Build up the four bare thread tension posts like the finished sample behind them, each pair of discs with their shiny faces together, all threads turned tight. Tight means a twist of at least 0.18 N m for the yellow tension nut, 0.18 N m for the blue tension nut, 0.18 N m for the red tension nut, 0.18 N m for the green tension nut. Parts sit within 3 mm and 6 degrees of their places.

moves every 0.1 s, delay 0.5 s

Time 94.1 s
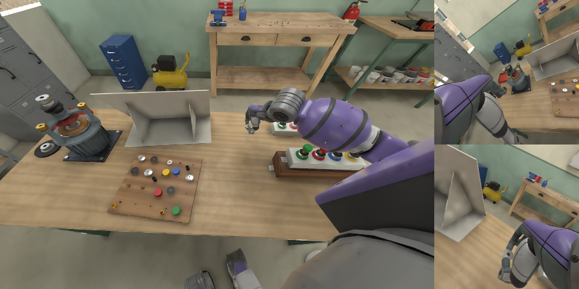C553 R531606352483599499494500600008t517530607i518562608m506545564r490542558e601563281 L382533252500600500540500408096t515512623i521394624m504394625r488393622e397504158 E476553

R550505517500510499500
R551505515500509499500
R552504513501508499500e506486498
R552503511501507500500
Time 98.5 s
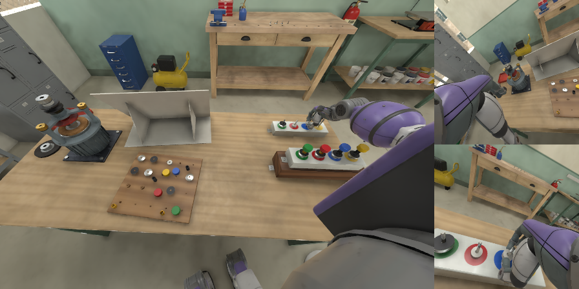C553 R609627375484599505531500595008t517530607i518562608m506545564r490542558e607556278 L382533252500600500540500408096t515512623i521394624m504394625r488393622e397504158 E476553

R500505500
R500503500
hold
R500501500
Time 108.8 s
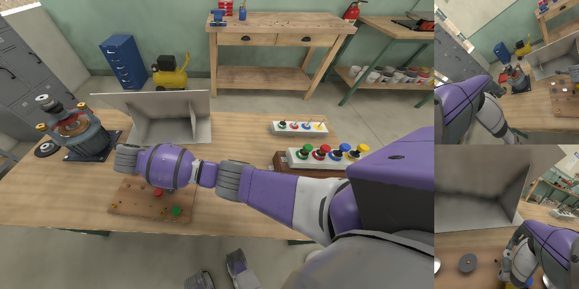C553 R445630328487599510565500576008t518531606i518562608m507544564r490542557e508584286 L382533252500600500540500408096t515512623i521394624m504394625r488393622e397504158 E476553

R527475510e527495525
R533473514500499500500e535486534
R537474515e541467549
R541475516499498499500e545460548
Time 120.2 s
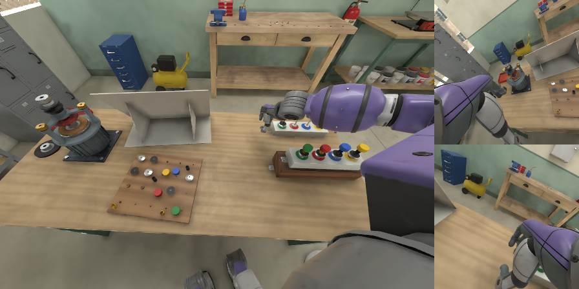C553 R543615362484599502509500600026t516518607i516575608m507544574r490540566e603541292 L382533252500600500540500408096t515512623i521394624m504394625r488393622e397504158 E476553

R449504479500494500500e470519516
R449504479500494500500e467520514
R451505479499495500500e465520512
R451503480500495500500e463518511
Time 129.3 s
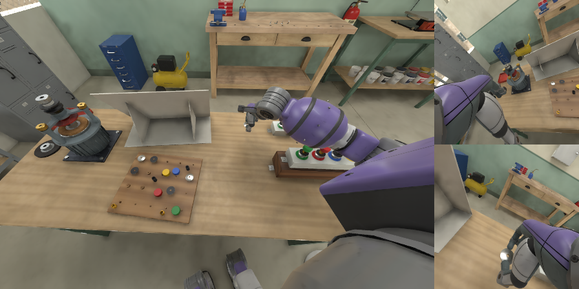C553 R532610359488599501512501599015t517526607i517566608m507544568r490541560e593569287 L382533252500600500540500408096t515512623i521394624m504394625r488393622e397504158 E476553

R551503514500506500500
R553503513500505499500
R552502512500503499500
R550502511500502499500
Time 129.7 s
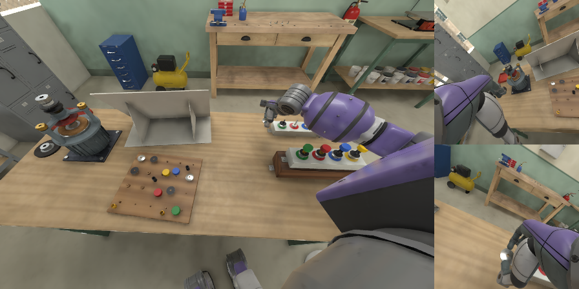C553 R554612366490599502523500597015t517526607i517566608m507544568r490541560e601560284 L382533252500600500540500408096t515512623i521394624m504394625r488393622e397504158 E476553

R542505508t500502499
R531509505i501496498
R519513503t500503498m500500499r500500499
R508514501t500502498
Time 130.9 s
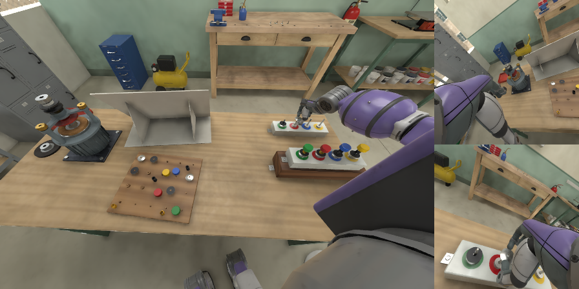C553 R594619375492600503531500595014t517526607i517566608m507544567r490541559e608550280 L382533252500600500540500408096t515512623i521394624m504394625r488393622e397504158 E476553

R500502500
R500503500
R500503500
R500503500
R500503500
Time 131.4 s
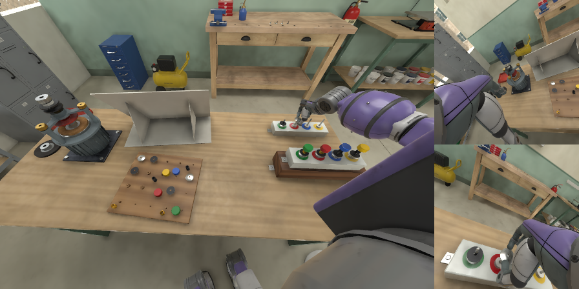C553 R594620375492600503531500595015t517526607i517566608m507544568r490541560e607551280 L382533252500600500540500408096t515512623i521394624m504394625r488393622e397504158 E476553

R500504500500500501500
R500505500
R499506500
R500506500
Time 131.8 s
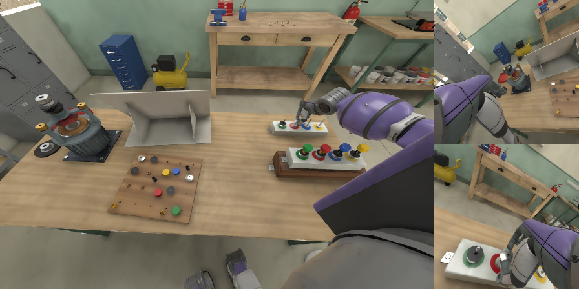C553 R594621375492600503531500595015t517526607i517566608m507544568r490541560e607552280 L382533252500600500540500408096t515512623i521394624m504394625r488393622e397504158 E476553

R500505500
R500506499
R500506500
R500506500
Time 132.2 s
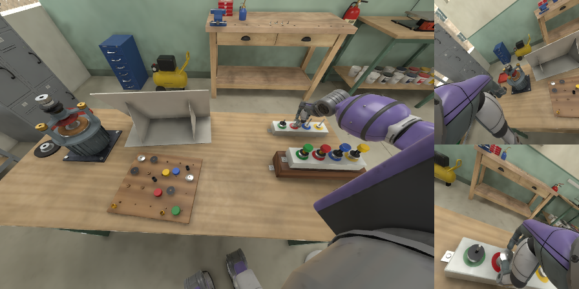C553 R594623375491600503531500595015t517526607i517566608m507544568r490541560e607553280 L382533252500600500540500408096t515512623i521394624m504394625r488393622e397504158 E476553

R500505500
R500505500
R500505500
R500504500
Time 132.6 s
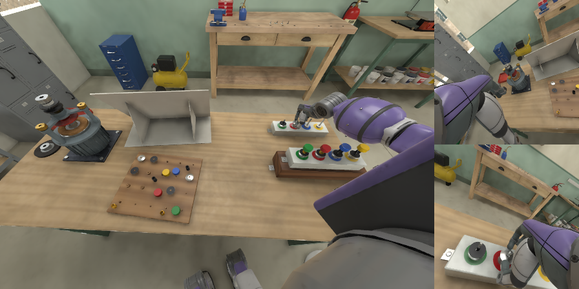C553 R594625375491600503531500595014t517526607i517567608m507544568r490541560e606555280 L382533252500600500540500408096t515512623i521394624m504394625r488393622e397504158 E476553

R500502500
R500502500
hold
hold
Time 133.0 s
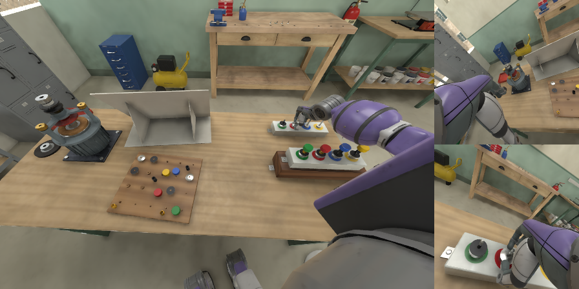C553 R594628375491600503531500595014t517526607i517566608m507544568r490541560e605557280 L382533252500600500540500408096t515512623i521394624m504394625r488393622e397504158 E476553

hold
hold
Ri500498499
Rt500499500i500499500
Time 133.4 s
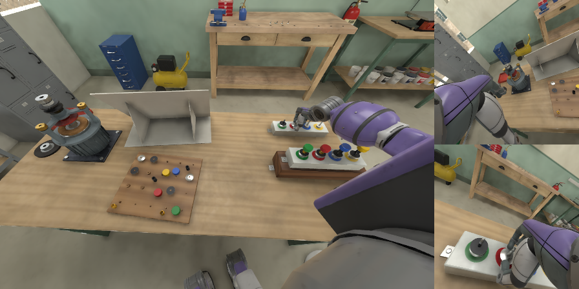C553 R594629375491600503531500595014t517526607i517566608m507544568r490541560e605558280 L382533252500600500540500408096t515512623i521394624m504394625r488393622e397504158 E476553

Ri500501500
Rt500498500i500502500
Rt500497500i500503500
Rt500497500i500503500
Rt499494500i499507500m500500503r500499503
Rt499496500m500500505r500499504
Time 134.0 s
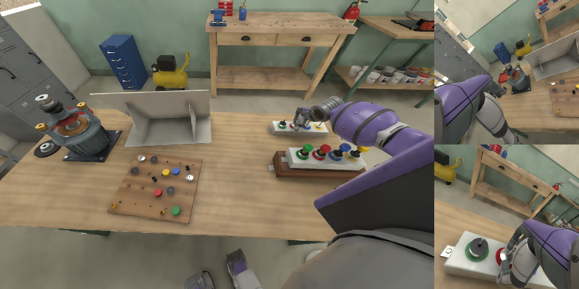C553 R594629375491600503531500595015t517525607i517567608m507544568r490541560e604558280 L382533252500600500540500408096t515512623i521394624m504394625r488393622e397504158 E476553

Rm500500505r500499504
Rr500500503
R500496500m500500502
R500490500
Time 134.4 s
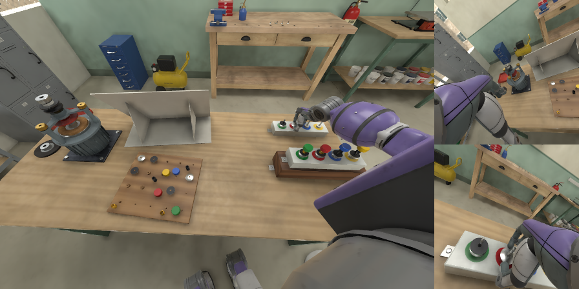C553 R594629375491600503531500595020t517522607i517570608m507544568r490541560e604558280 L382533252500600500540500408096t515512623i521394624m504394625r488393622e397504158 E476553

R500481500
R499471500e510474501
R495468499e510472501
R489475497
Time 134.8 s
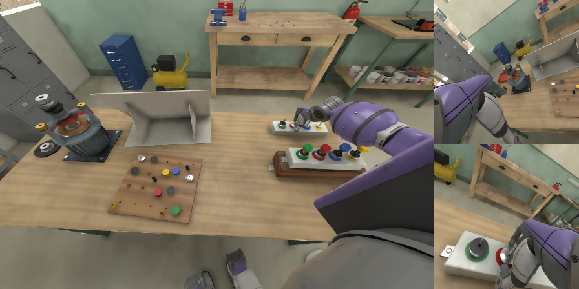C553 R594629375491600503531500595026t516519607i516575608m507544573r490540565e604558280 L382533252500600500540500408096t515512623i521394624m504394625r488393622e397504158 E476553

R479485496
R467494494500499500500
R456499492500498500500
R450501491500496500500
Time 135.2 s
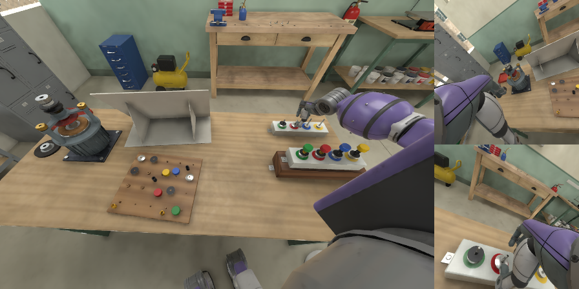C553 R593619376491600503531500595026t516519606i516575608m507544574r490540566e607551280 L382533252500600500540500408096t515512623i521394624m504394625r488393622e397504158 E476553

R448500490500494501500
R448501489500493501500
R448502489500492501500
R446502489500491501500
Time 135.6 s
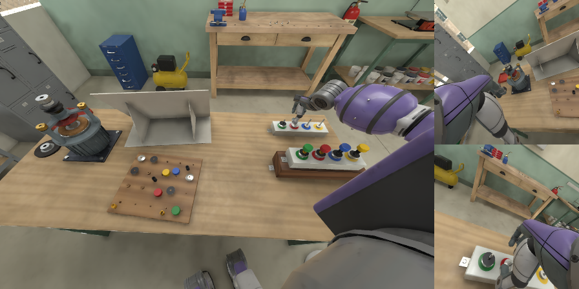C553 R582614373491600503530500595026t516519606i516575608m507544574r490540566e608548281 L382533252500600500540500408096t515512623i521394624m504394625r488393622e397504158 E476553

R448502488499490501500
R447503487499490501500
R448503488500491501500
R448504487500491501500e477518510
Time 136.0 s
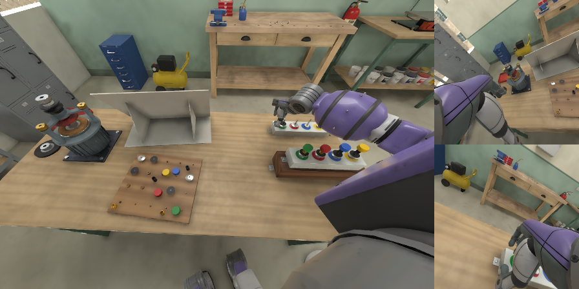C553 R560614369490600502522500598026t516519606i516575608m507544574r490540566e604556282 L382533252500600500540500408096t515512623i521394624m504394625r488393622e397504158 E476553

R449504487500491501500
R449504487500491501500
R447504487500490501500
R448503487500491501500
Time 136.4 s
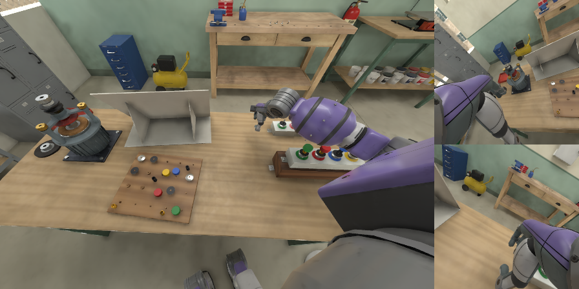C553 R537615364489599500508501600026t516519606i516575608m507544574r490540566e596566285 L382533252500600500540500408096t515512623i521394624m504394625r488393622e397504158 E476553

R447504486499491501500
R448504486500491501500
R448504487500491501500e467510508
R448504487500491501500e466507508
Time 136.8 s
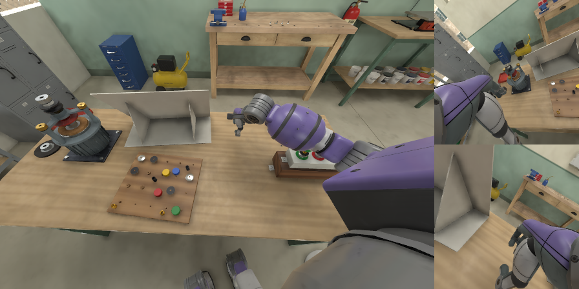C553 R515617359488599499494500600026t516519606i516575608m507544574r490540566e585574290 L382533252500600500540500408096t515512623i521394624m504394625r488393622e397504158 E476553

R448504487500491501500
R449504486500491502500
R449504486500491502500
R448504487500491501500
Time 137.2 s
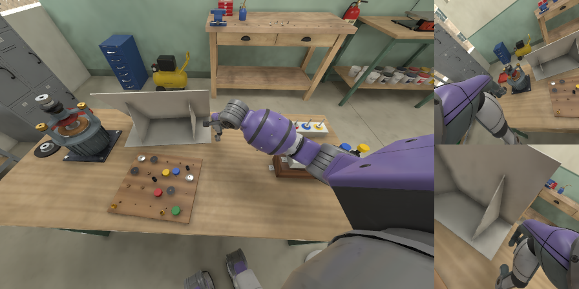C553 R492618353487599497481501598026t516519606i516575608m507544574r490540566e571581293 L382533252500600500540500408096t515512623i521394624m504394625r488393622e397504158 E476553

R448504487500491501500
R447503486500490501500
R449503486500491501500e461495502
R449504487500493501500e460493501
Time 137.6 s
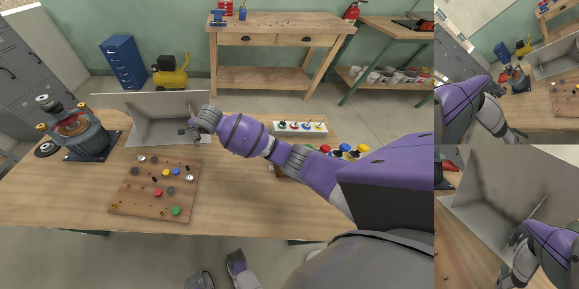C553 R470620348486599495467500595026t516519606i516575608m507544574r490540566e555584296 L382533252500600500540500408096t515512623i521394624m504394625r488393622e397504158 E476553

R449504487500494501500e458492497
R448504486500496501500e454490493
R451506487500498501500e456488491
R457511488e461485493
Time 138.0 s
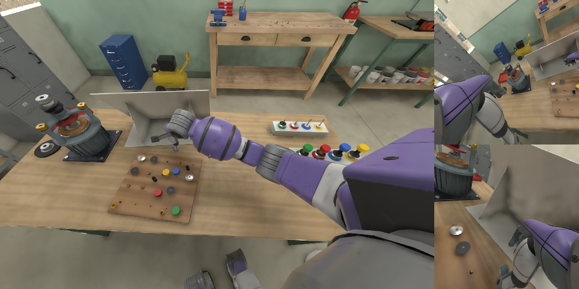C553 R447622342486599493454500589026t516519606i516575608m507544574r490540566e537585297 L382533252500600500540500408096t515512623i521394624m504394625r488393622e397504158 E476553

R469514491e471485497
R483514496e484488501
R494511499e493493502
Re498498501
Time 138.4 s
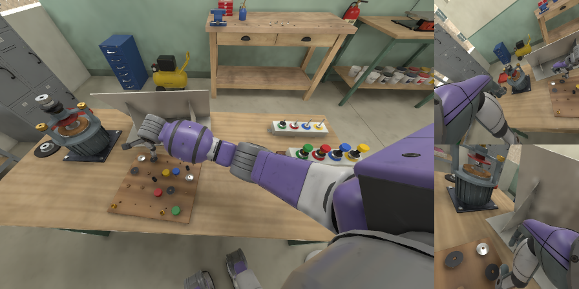C553 R425624336486599491448500585026t516519606i516575608m507544574r490540566e519581296 L382533252500600500540500408096t515512623i521394624m504394625r488393622e397504158 E476553

R500501500
hold
hold
R500503500
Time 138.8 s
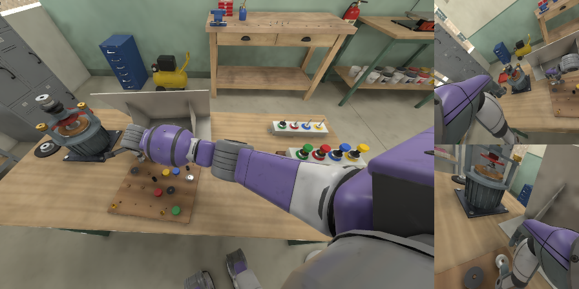C553 R413629334486599491448500585026t516519606i516575608m507544574r490540566e506575295 L382533252500600500540500408096t515512623i521394624m504394625r488393622e397504158 E476553

R500506499e500498502
R500511499e499497503
R501514500e498496503
R500512500500499500500e498497501
R500508500e498497501
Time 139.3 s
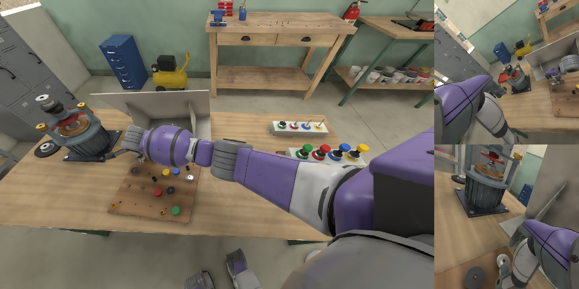C553 R413630334486599491448500585026t516519606i516575608m507544574r490540566e505575295 L382533252500600500540500408096t515512623i521394624m504394625r488393622e397504158 E476553

R500505500500500500500
hold
hold
hold
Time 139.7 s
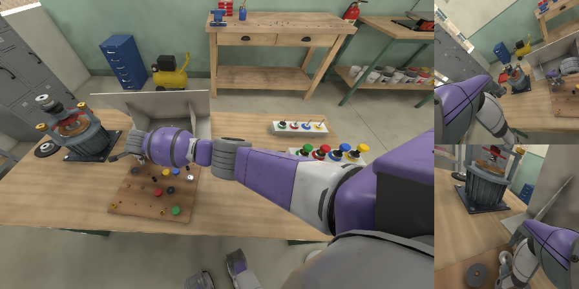C553 R413634333486599491448500585026t516519606i516575608m507544574r490540566e505573296 L382533252500600500540500408096t515512623i521394624m504394625r488393622e397504158 E476553

Rt500505500i500495500
hold
Ri501495500
Ri501495500
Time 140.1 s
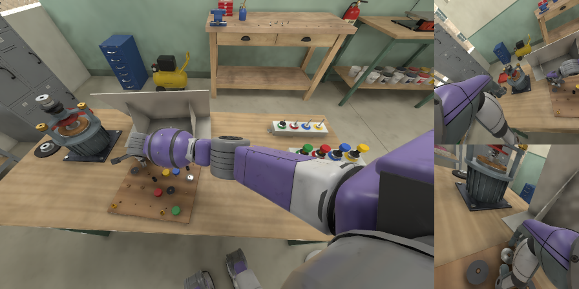C553 R413637333486599491447500585026t516519606i516575608m507544574r490540566e504573296 L382533252500600500540500408096t515512623i521394624m504394625r488393622e397504158 E476553

Ri501495500
Rt501502500i501495500
Rt501503500i500499500
Rt501504500
Rt500500499i500498499
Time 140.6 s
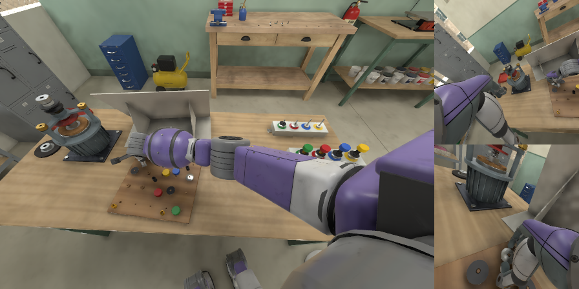C553 R413637333486599491447500585019t516523607i517570608m507544574r490540566e504573296 L382533252500600500540500408096t515512623i521394624m504394625r488393622e397504158 E476553

Rt500502499i501495498m500500498r500500499
R500499500i501494498m500500497r500500497
R500497500t500503499m500500497
R500493500m500500497r500500497e503495507
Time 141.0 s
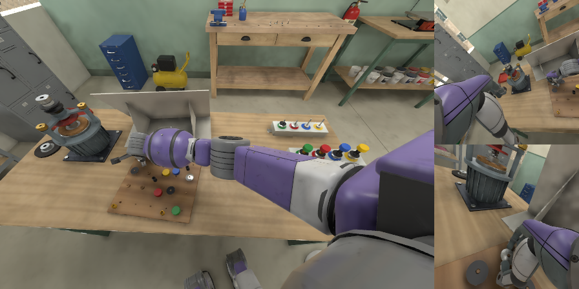C553 R413637333486599491447500585015t517525607i518567608m507544574r490540566e504573296 L382533252500600500540500408096t515512623i521394624m504394625r488393622e397504158 E476553

R500490499m500500497r500500497e504493509
R501490500m500500497e503493508
R500490500m500500497r500500497e503493507
R500491500e502494507
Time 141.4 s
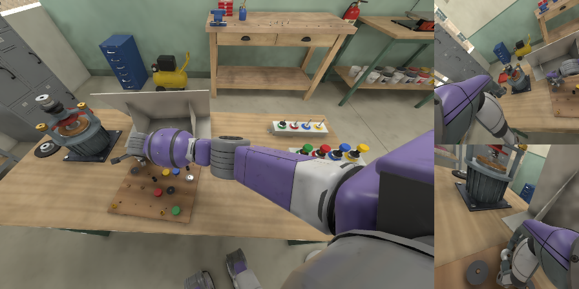C553 R413636333486599491447500585014t517526607i518566608m507544572r490541564e504573296 L382533252500600500540500408096t515512623i521394624m504394625r488393622e397504158 E476553

R500493500m500500497r500501498e501494506
Re501495504
R500499500
hold
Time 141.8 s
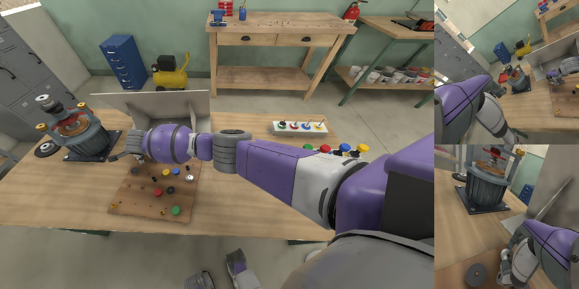C553 R413632333486599492447500585014t517526607i518566608m507544568r490541560e506571299 L382533252500600500540500408096t515512623i521394624m504394625r488393622e397504158 E476553

hold
hold
Re500504498
Re500510493
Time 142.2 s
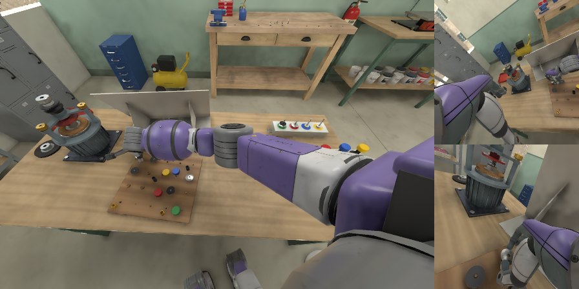C553 R413630333486599491447500585014t517526607i518566608m507544565r490541558e506568301 L382533252500600500540500408096t515512623i521394624m504394625r488393622e397504158 E476553

Re500514488
Re499515486
Re498514485
Re497513485
hold
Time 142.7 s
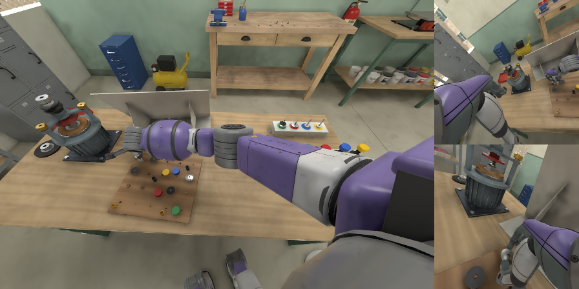C553 R413630333486599491447500585014t517526607i518566608m507544565r490542558e506568301 L382533252500600500540500408096t515512623i521394624m504394625r488393622e397504158 E476553

hold
hold
R503494501
R507488502
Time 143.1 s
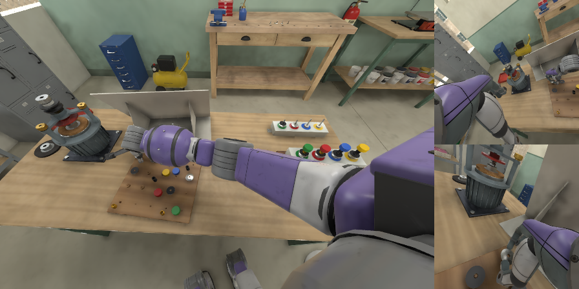C553 R413630333486599491447500585014t517526607i518566608m507544565r490542558e506574295 L382533252500600500540500408096t515512623i521394624m504394625r488393622e397504158 E476553

R519481505
R531478508500501500500
R540477511500502500500
R545476512500503500500e542503516
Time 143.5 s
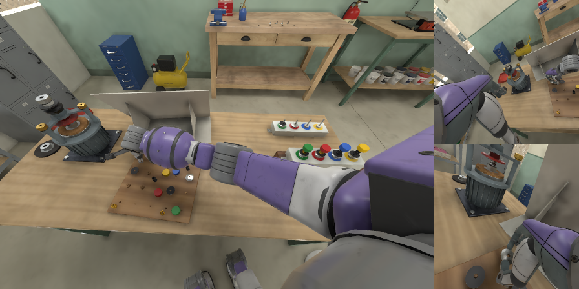C553 R413630333486599491447500585014t517526607i518566608m507544565r490542558e505576293 L382533252500600500540500408096t515512623i521394624m504394625r488393622e397504158 E476553

R547476512499505500500e542500515
R548476512499506499500
R547478512499507499500
R548477513500508500500
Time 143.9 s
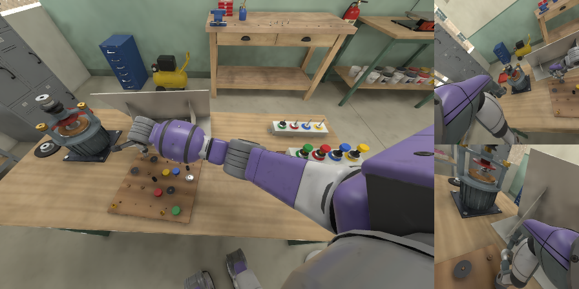C553 R423621336486599492448499585014t517526607i518566608m507544565r490542558e514578297 L382533252500600500540500408096t515512623i521394624m504394625r488393622e397504158 E476553

R549479513500508500500
R550481513499508499500
R549483513499508499500e537492503
R551485514500509500500e540491501
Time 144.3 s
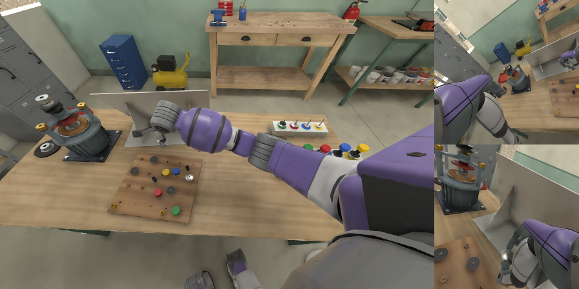C553 R443611341485599493455499589014t517526607i518566608m507544565r490542558e531579302 L382533252500600500540500408096t515512623i521394624m504394625r488393622e397504158 E476553

R551489514500508500500e540491498
R552492513499508499500e540491495
R551494513500508500500e538490493
R551497514500508500500e539489490
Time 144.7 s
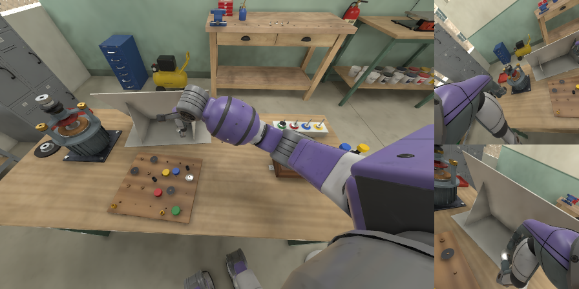C553 R464602346484599495466500594014t517526607i518566608m507544565r490542558e547578304 L382533252500600500540500408096t515512623i521394624m504394625r488393622e397504158 E476553

R552501514500508500500e539488488
R551504514500508500500
R553507514500509499500
R551509513500508499500
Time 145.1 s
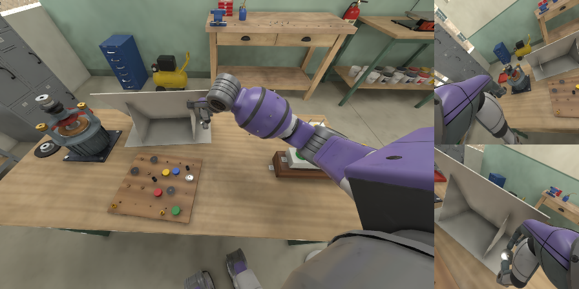C553 R486598352484599496477500597014t517526607i518566608m507544565r490542558e565574303 L382533252500600500540500408096t515512623i521394624m504394625r488393622e397504158 E476553

R550513513500508500500t499503498m500501500r500501499
R550514513500508500500
R551515513500509500500
R551514512500509500500e524478486
